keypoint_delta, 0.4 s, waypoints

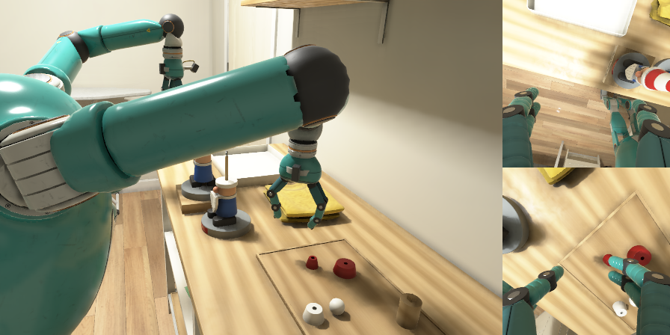R 110 389 727, -2 100 0, 93 2 -36, 63, tips 0 -41 145, 12 39 147, -12 39 146. L -232 237 1145, 0 100 0, 52 0 -86, 126, tips 0 75 145, 12 -74 147, -12 -74 147. Base. Camera 499, 1 35 93, 100 -3 0

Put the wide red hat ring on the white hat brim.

R610546439505500501497500505t500500500i500500500m500500500 L500499500 B500500500
